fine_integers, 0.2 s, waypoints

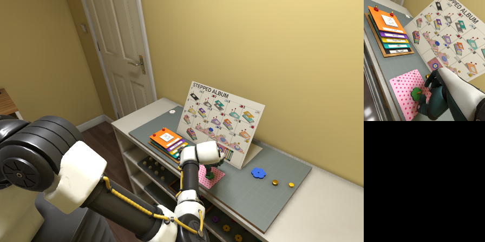R 426 -450 859, 0 1 -100, 99 -17 0, 11, tips 18 29 106, 17 65 108, 7 43 74, -10 40 66, -22 39 59. Base. Camera -234 -462 1558, 82 14 -56, 11 -99 -8
42596,-45020,85925,-24004,-20222,-111,1070,1761,2853,10605,1746,6497,10775,651,4349,7380,-987,3976,6564,-2159,3871,5902,0,0,0

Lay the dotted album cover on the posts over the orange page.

42591,-45022,85783,-24005,-20221,-111,1094,1768,2833,10607,1705,6480,10760,649,4358,7400,-991,3989,6517,-2136,3874,5906,14,-6,-1
